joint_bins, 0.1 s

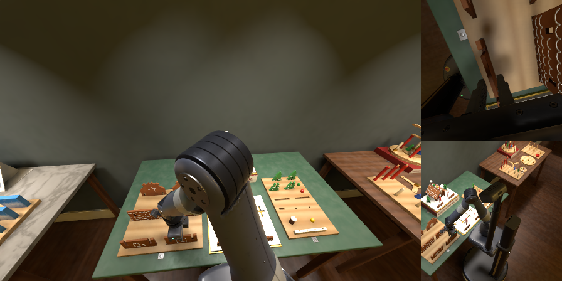R joints -47 32 112 0 36 -42, 296 249 107, 0 0 -100, 100 -2 0, 20. Torso joints 580. Base. Camera 28 145 782, 81 -9 -59, -11 -99 0

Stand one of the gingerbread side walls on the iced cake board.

128 130 128 128 125 128 47 128 128 128 128
